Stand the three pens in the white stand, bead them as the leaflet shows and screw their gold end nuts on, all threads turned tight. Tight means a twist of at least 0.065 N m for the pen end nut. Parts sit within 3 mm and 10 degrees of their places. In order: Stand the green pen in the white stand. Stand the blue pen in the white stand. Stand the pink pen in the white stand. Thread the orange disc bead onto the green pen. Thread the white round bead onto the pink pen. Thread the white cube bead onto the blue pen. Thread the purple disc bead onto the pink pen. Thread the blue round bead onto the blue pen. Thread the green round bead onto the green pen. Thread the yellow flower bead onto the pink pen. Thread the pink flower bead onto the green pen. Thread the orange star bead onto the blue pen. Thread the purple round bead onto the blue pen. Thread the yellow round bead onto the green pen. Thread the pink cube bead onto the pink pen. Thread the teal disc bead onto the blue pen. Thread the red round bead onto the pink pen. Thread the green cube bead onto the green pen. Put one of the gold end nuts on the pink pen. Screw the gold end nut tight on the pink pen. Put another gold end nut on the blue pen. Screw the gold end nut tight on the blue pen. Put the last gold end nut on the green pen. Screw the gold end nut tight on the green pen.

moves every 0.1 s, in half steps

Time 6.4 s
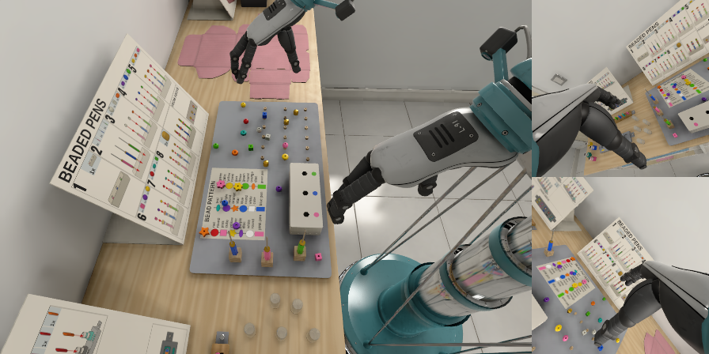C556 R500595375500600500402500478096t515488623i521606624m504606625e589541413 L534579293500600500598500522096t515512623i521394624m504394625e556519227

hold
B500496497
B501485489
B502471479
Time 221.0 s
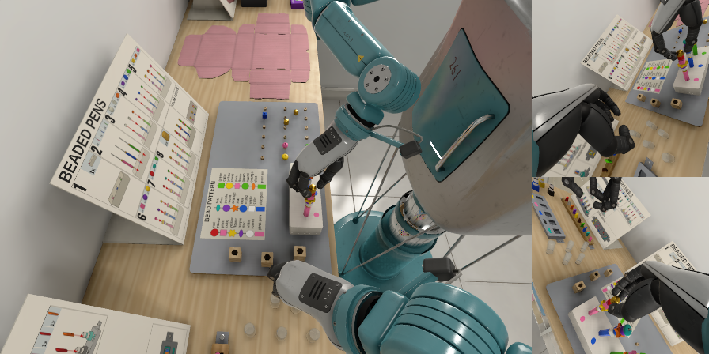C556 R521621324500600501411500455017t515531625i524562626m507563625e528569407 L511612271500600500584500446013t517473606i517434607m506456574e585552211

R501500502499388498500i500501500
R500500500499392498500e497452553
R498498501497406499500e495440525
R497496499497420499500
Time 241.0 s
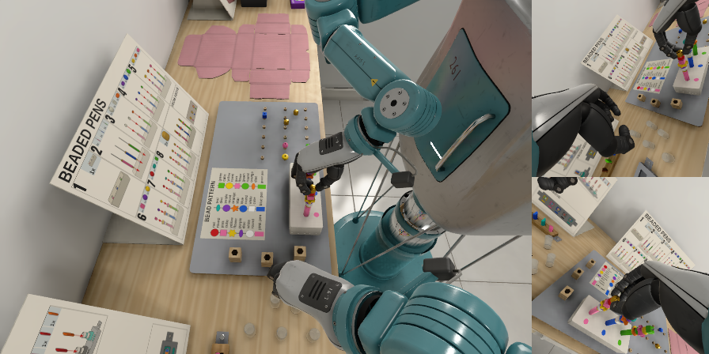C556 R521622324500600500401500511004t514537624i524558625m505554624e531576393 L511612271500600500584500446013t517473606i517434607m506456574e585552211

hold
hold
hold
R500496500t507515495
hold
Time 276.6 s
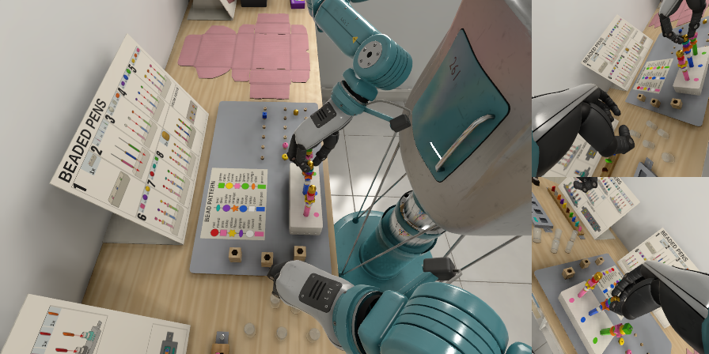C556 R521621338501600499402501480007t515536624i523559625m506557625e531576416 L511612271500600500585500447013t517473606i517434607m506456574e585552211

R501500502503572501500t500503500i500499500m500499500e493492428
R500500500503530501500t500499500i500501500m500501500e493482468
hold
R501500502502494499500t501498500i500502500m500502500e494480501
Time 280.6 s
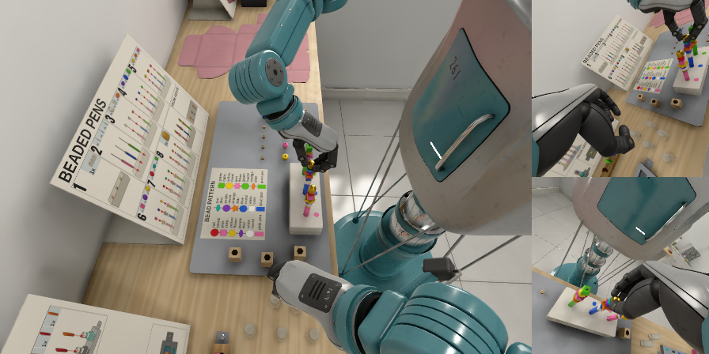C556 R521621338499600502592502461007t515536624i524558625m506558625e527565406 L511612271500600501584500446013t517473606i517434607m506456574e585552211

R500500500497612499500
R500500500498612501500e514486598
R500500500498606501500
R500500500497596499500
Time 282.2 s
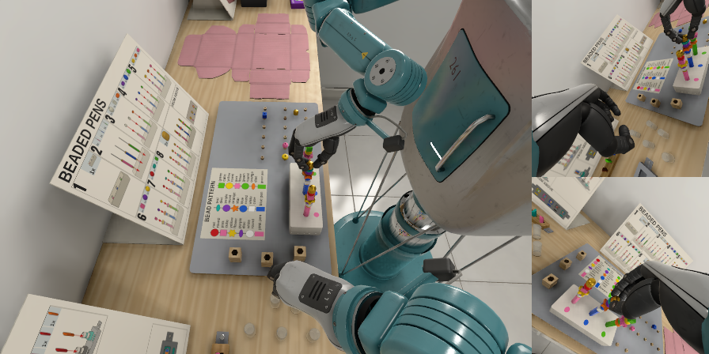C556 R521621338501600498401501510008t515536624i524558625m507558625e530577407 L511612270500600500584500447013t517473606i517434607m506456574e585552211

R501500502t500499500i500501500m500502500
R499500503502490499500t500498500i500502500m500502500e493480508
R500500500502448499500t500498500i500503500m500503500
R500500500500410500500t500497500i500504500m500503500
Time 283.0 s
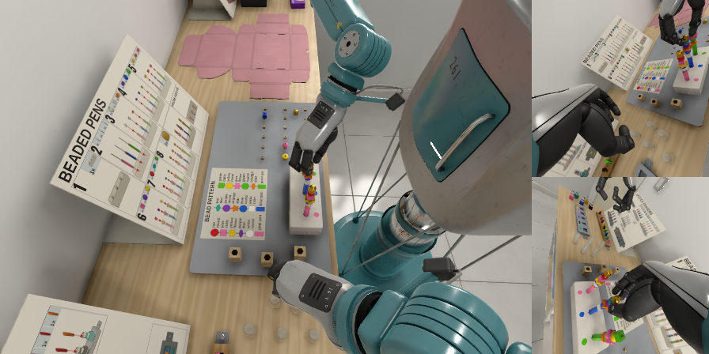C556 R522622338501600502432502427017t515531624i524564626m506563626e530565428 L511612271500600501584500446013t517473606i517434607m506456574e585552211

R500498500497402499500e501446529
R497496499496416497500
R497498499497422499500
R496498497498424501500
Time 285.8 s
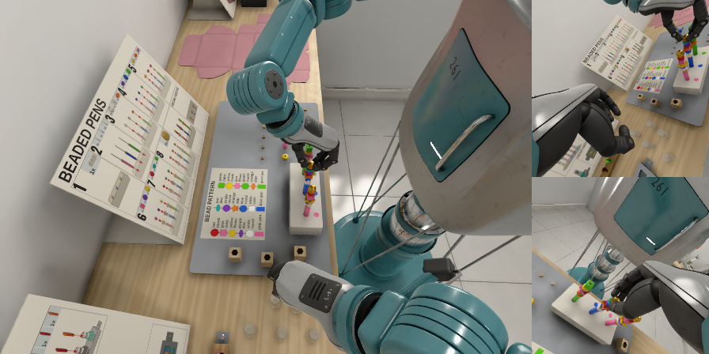C556 R521621338499600502598502483007t515535624i524557625m507558625e527564397 L511612271500600501584500446013t517473606i517434607m506456574e585552211

R500500500497612499500t501510497i499495499e500512612
R500500500497612499500t501511497
R501500502499612498500
R500500500498612501500e515486593
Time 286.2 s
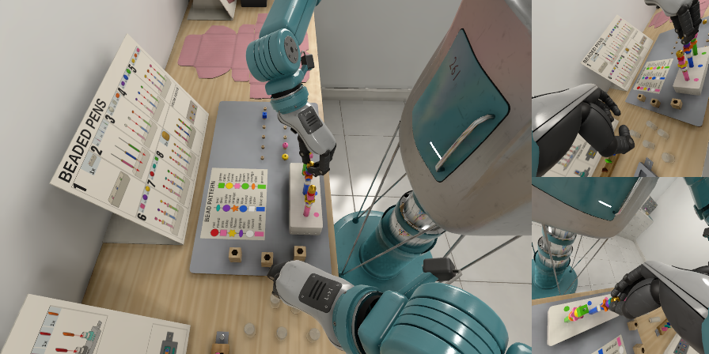C556 R521621338500600502555502416007t515536624i524557626m506558625e528566419 L511612271500600501584500446013t517473606i517434607m506456574e585552211

R500500500498602501500
R500500500497590499500
R503500501497584499500
R503500501499582498500e509500522
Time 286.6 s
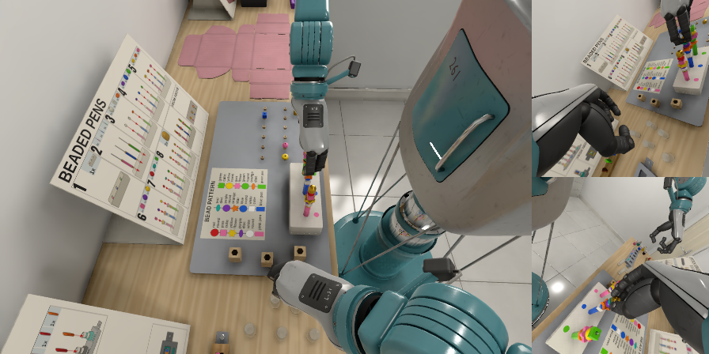C556 R521621338500600502499502400007t515536624i524557626m506558625e531561431 L511612271500600501584500446013t517473606i517434607m506456574e585552211

R502500499499582498500
R500502500500588500500
R499500498499600503500
R499500498499608503500
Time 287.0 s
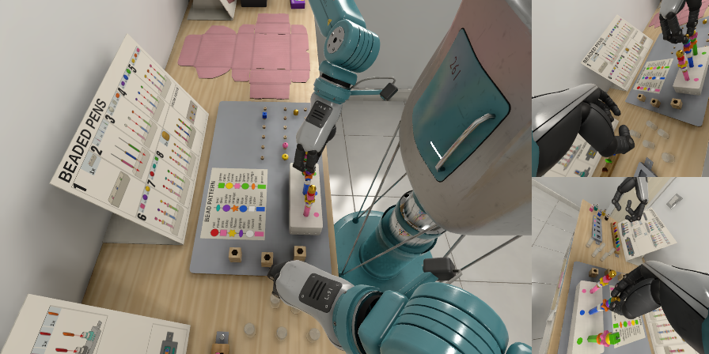C556 R522621338501600501431501427007t515536624i524557626m506558625e532567430 L511612271500600500584500447013t517473606i517434607m506456574e585552211

R497500499498612501500
R497500499500612500500e492540408
R499500498502612499500e492528394
R502500499503592501500t501506498i500497499m500497499e493504410
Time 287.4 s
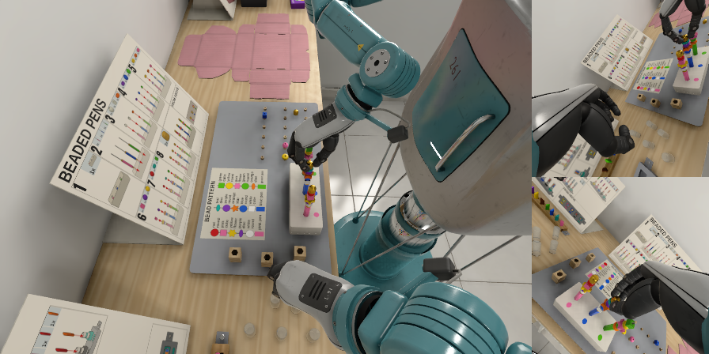C556 R521621338502600498400502499007t514536624i524557626m506558625e530576413 L511612271500600500584500447013t517473606i517434607m506456574e585552211

R502500499503550501500t500501500i500499500m500499500e492486448
Rt500499500i500501500m500501500
R499500503t500499500i499502500m500502500e494482496
R498500501500480500500t501498500i500503500m500502500e493472517
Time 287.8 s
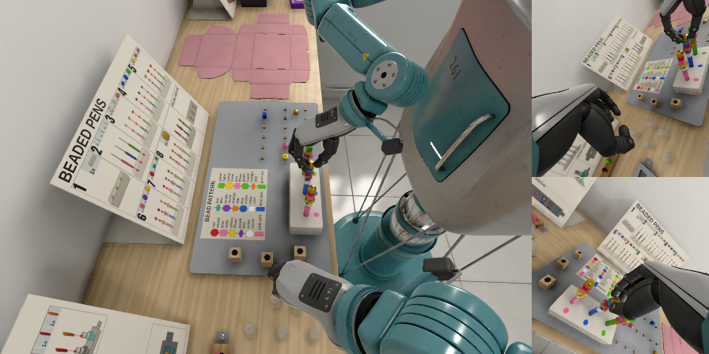C556 R521621338501600499401501512010t514534625i524558626m506559626e529573406 L511612271500600500584500446013t517473606i517434607m506456574e585552211

R500500500500436500500t501498500i500503500m500503500
R501500502500402500500t501496500i500505500m500504500
R501500502500390500500t501497500
R500500500500388500500i500502500
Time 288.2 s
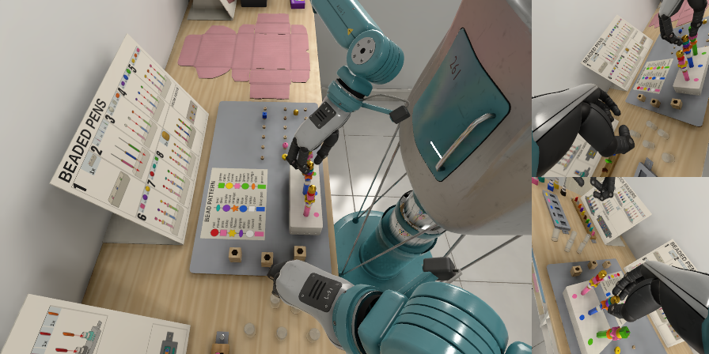C556 R521622338501600501416501445018t515530625i524563626m506563626e529566421 L511612271500600500584500446013t517473606i517434607m506456574e585552211

R502500499500388500500
R500500500499394498500
R498498501499408498500
R498496501497420499500
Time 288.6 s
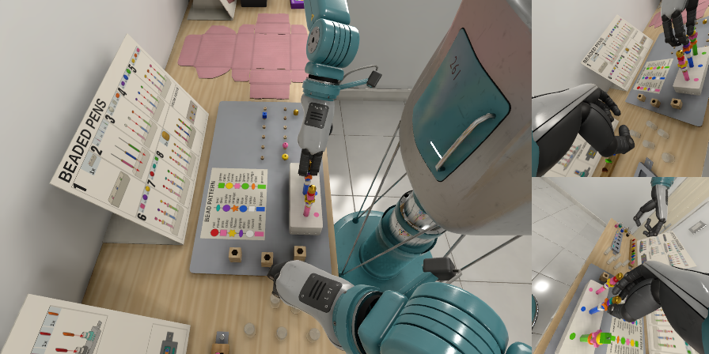C556 R522622338501600502474502404019t515530625i524563626m506564626e530557431 L511612271500600500584500447013t517473606i517434607m506456574e585552211

R497498499497426499500
R497500499499428498500
R497500499500426500500e496542479
R501500497500418500500e497564468
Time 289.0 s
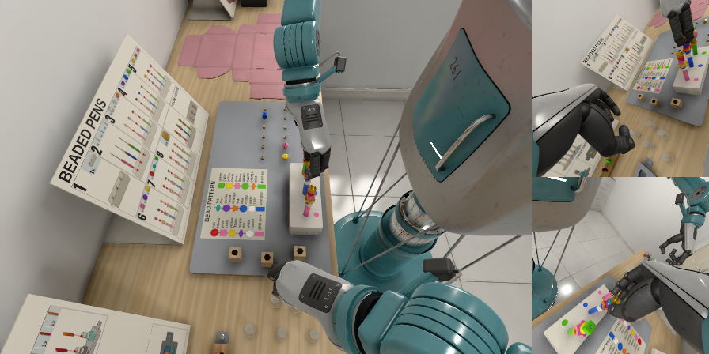C556 R521621338500600502527502404019t515530625i524563626m506564626e529558428 L511612271500600500584500447013t517473606i517434607m506456574e585552211

R502500499499404498500
R502500499500394500500
R502500499500388500500
R500500500500388500500e491494393
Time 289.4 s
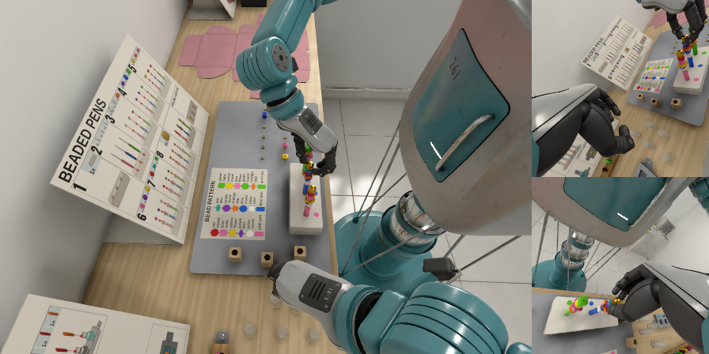C556 R522621338500600500587500450019t515530625i524563626m506564626e527566413 L511612271500600500585500447013t517473606i517434607m506456574e585552211

R499500498500388500500
R500500500501388502500
R500500500502388504500e509482402
R498500501502410504500
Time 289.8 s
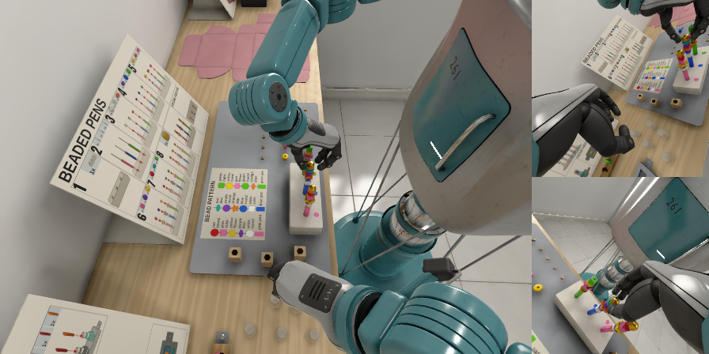C556 R522621337500600499596500527019t515530625i524563626m506564626e528563391 L511612271500600500584500447013t517473606i517434607m506456574e585552211

R498500501504452503500
hold
hold
R498500501501500502500
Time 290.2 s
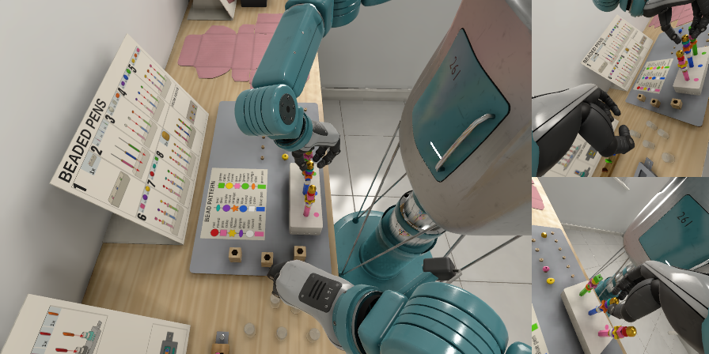C556 R521621338499600500592500539019t515530625i524563626m506564626e529562387 L511612271500600500584500446013t517473606i517434607m506456574e585552211

hold
Rt500504500i500497500m500497500
R499502498t500506500i500494500m500494500
R497502499t500506500i500494500
Rt500506500i500493500m500494500
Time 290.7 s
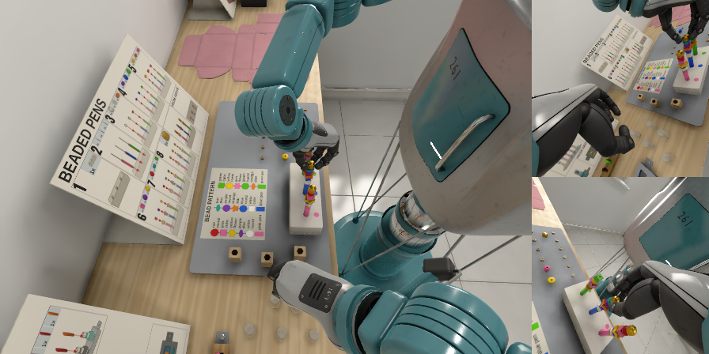C556 R521621338499600500592501539010t515534625i524559626m506559626e529562386 L511612271500600500584500447013t517473606i517434607m506456574e585552211

Rt500501499i500498499m500494499
R503500501t500504499i499497499m500498499
R504502500500504500500t501512496i499495498m500496497
R504502500500540500500t501515495i499494498m500496497
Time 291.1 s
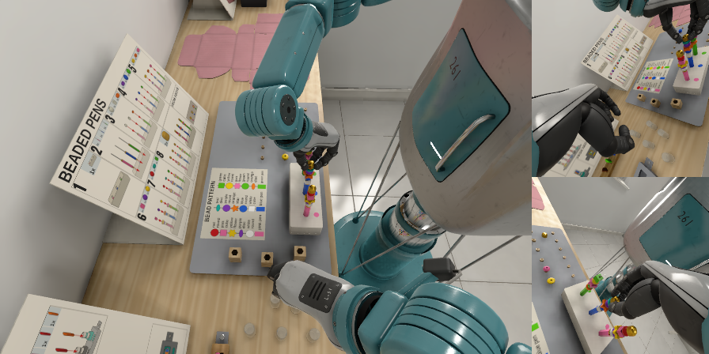C556 R521621338499600500592501538008t515535625i524557626m506557626e529562387 L511612271500600500584500447013t517473606i517434607m506456574e585552211

R503500501500582500500m500495497e489510566
R499500503500606500500t502514495i498493497m500493497
R498500501498612501500t503515495i498492497m499492496e494510604
R500500500497612499500t503516494i498491497m499491496
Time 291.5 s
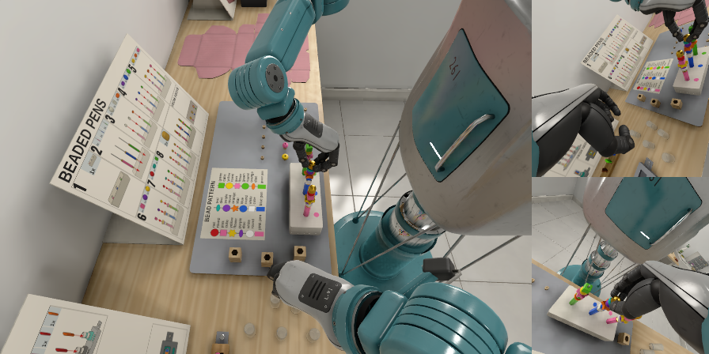C556 R522622338498600501596502471006t514536624i524557625m507558625e527564404 L511612271500600501584500446013t517473606i517434607m506456574e585552211

R500500500499612498500t503517494e507502608
R500500500499612498500
R500500500498610501500
R500500500498600501500e514468572
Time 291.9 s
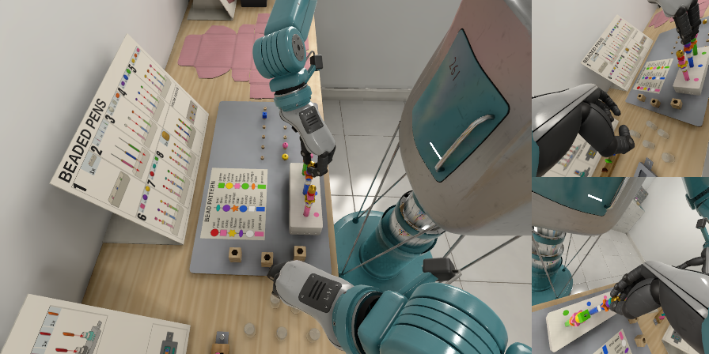C556 R521622338500600502544502410005t514537624i525556626m506557625e529563424 L511612271500600501584500446013t517473606i517434607m506456574e585552211

R501500502498586501500
R502500499497580499500t505517494e510488533
R502500499499582498500e513528525
R502500499499584498500
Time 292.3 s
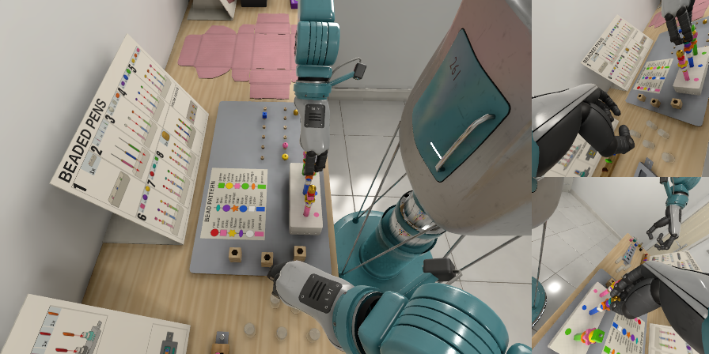C556 R522622338501600502484502401005t514537624i525556626m506557625e531561432 L511612271500600501584500447013t517473606i517434607m506456574e585552211

R500500500500592500500
R500500500501602502500
R497500499499610503500
R497500499499612503500t505517494i497491496
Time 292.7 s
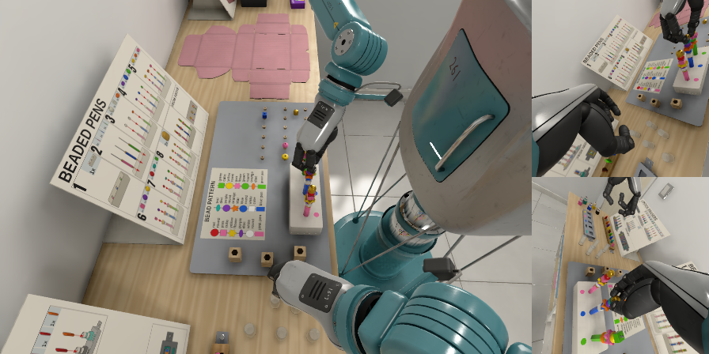C556 R522622338502600501430502429005t514537624i525556626m506557625e531571427 L511612271500600500584500446013t517473606i517434607m506456574e585552211

R499500498500614500500
R500500500502614499500e495530393
R502498499503588501500e494504413
R500498500504544503500
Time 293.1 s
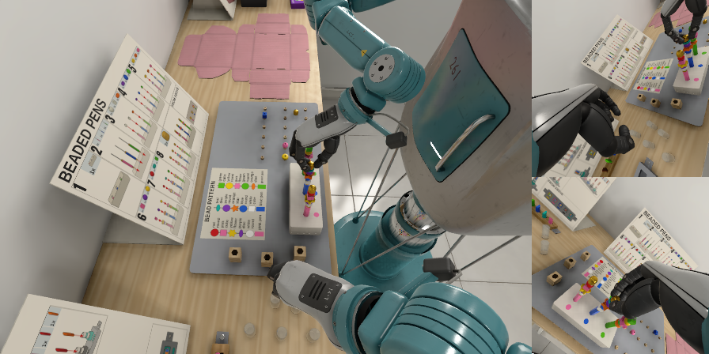C556 R522621338501600498400501506005t515536624i524557625m506556625e531578409 L511612270500600500585500447013t517473606i517434607m506456574e585552211

R501500502
hold
hold
hold
